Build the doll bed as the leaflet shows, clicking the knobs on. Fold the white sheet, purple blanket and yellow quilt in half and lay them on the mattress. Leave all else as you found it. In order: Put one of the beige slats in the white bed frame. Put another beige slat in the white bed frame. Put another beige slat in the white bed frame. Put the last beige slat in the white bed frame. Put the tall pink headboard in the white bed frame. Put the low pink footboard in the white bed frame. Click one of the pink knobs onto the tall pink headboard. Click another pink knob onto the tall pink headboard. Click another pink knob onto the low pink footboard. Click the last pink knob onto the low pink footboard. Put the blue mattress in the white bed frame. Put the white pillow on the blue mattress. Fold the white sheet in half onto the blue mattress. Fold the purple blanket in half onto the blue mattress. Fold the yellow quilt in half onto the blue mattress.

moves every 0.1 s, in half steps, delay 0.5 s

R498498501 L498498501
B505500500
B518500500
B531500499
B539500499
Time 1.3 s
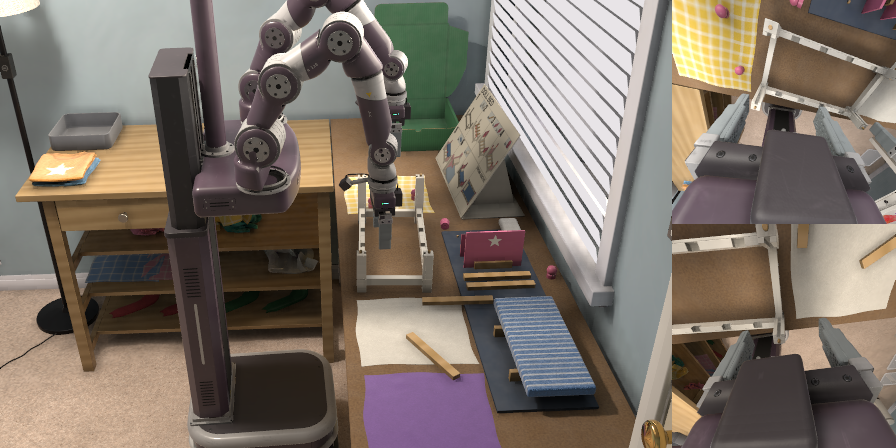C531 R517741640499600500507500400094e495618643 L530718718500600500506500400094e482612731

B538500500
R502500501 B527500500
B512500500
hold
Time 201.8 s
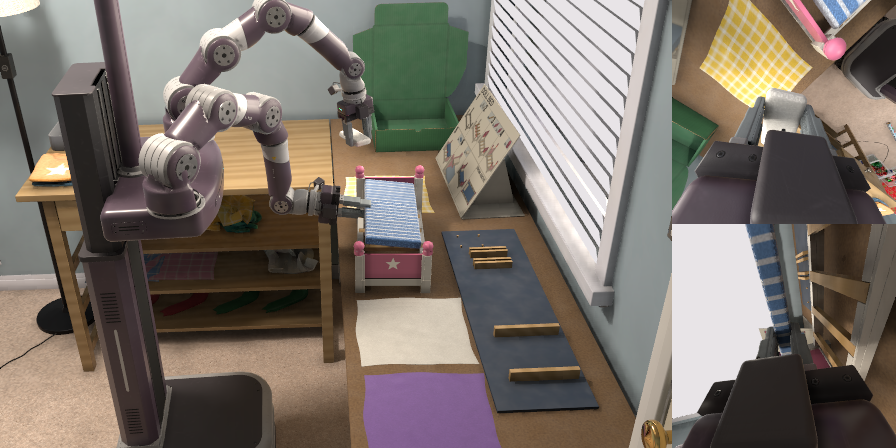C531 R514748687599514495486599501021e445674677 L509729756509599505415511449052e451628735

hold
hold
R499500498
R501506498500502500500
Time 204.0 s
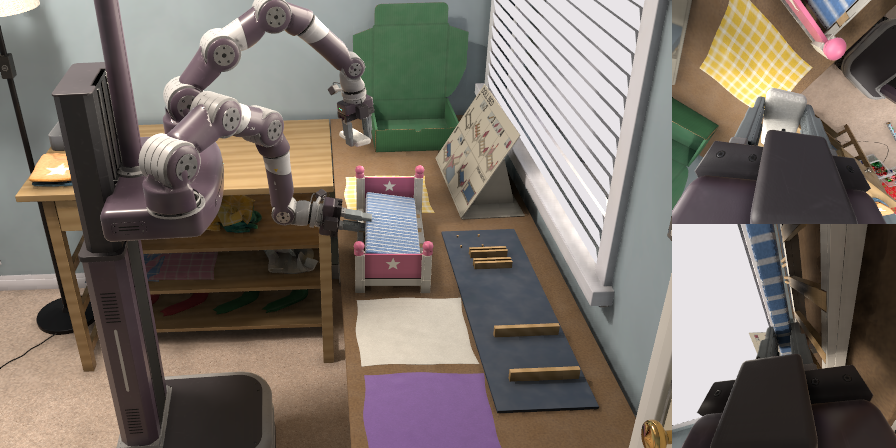C531 R514759687598518494482598502021e445683678 L509729756509599505415511449052e451628735

R498506499
R498506499501498502500
R499498498501500502500
hold
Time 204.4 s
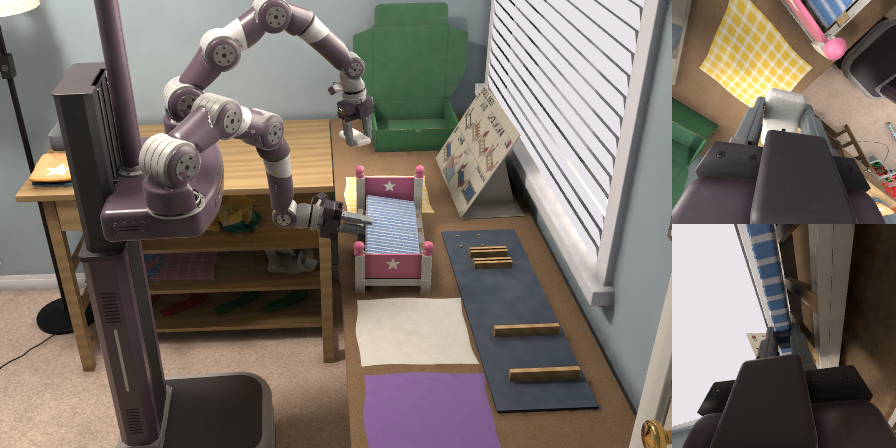C531 R514762687598518494482598502021e445685678 L509729756509599505415511449052e451628735

hold
hold
hold
hold
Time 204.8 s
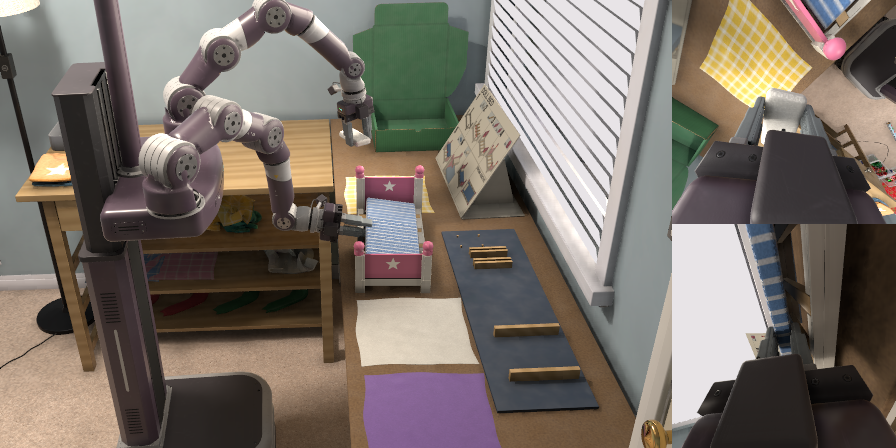C531 R514763687598517494483599501021e445687678 L508729755509599505415511449052e451628735

hold
hold
R498498499501500502514
R498498499501500502505
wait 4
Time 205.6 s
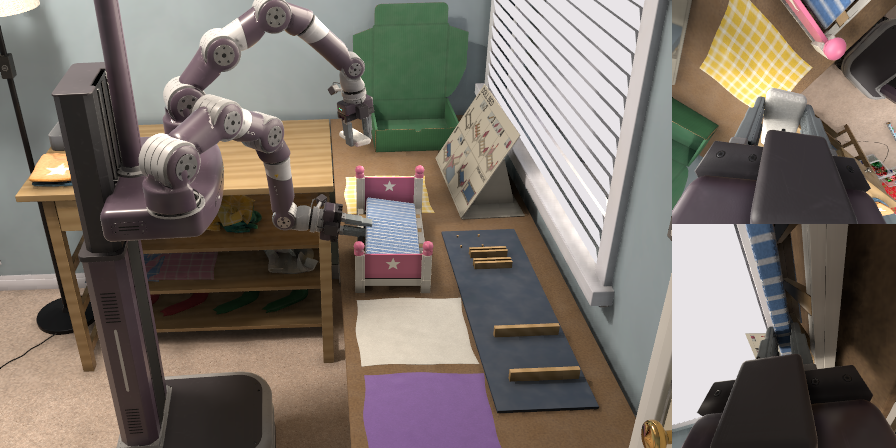C531 R514763687598518494483598501021e445687678 L509729756509599505415511449052e451628735

hold
hold
R499496498501500502500
R501496498501500504505
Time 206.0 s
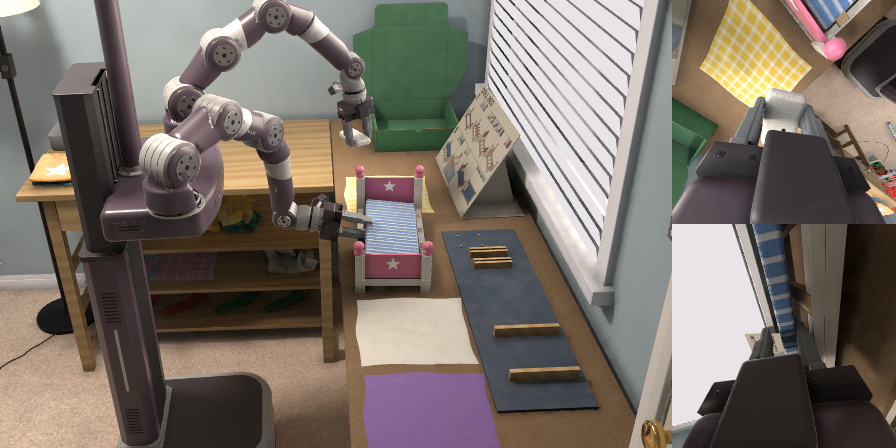C531 R514763687598519494481598501035e445686678 L509729756509599505415511449052e451628735

R501496498500500508500
R501496498501500513503
R503496497500500515500
R502498499500500516503
R501498498501500519500
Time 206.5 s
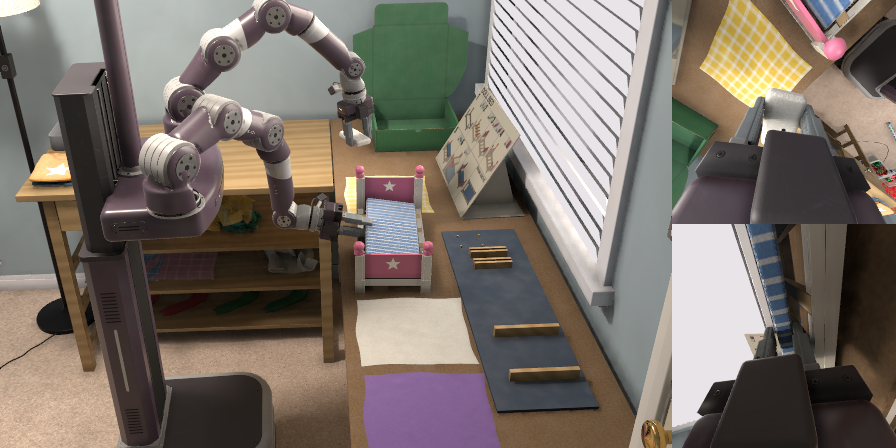C531 R514763687598520494481598502026e445685678 L509729756509599505415511449052e451628735

R501498498501500519500
R501498498501500519500
R501498498501500519504
R499500498502500517500
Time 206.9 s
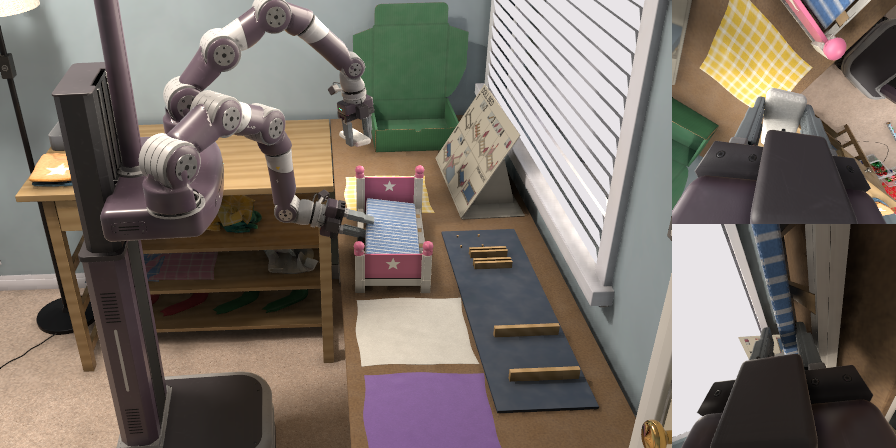C531 R515762687596528494472596502034e446680677 L509729756509599505415511449052e451628735

R499500498502500517500
R499498498501500519500
R496498499499500518500
R492498498500500515500
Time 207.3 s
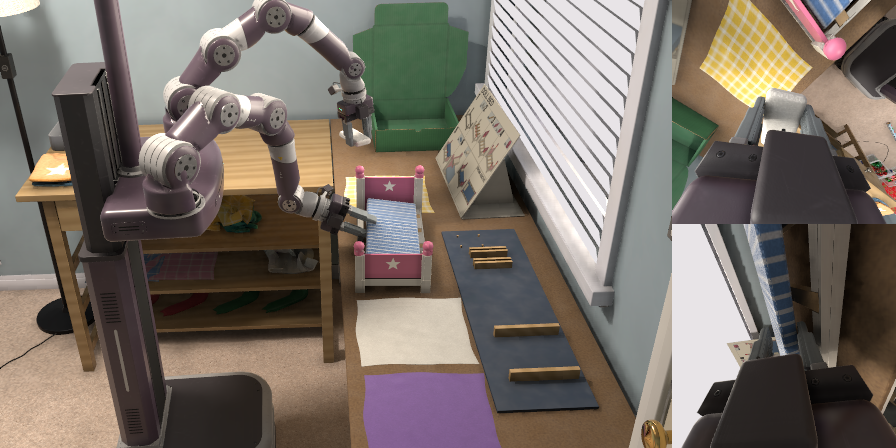C531 R515762687591541495459591502037e448673676 L509729756509599505415511449052e451628735

R490496499501500511506
R486494498500500506500
R484494498501500504496
R484494500501500504500
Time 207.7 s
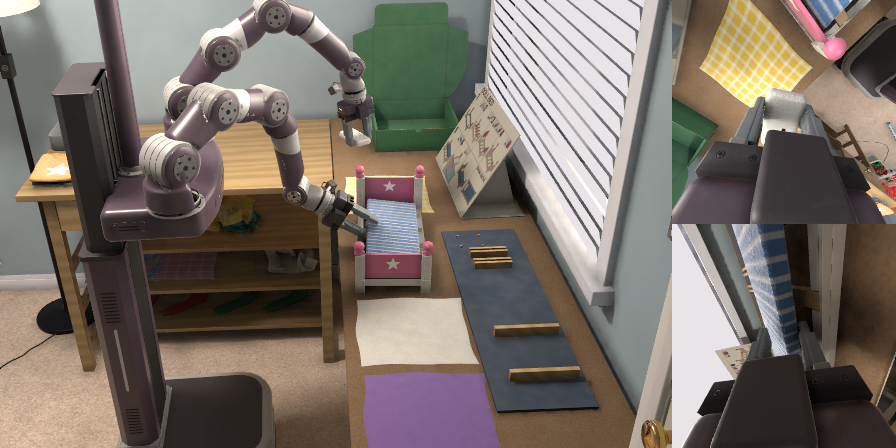C531 R515763687585553495447585503041e450667674 L509729756509599505415511449052e451628735

R484496500
R486496498500500500507
R488496499
R490496499
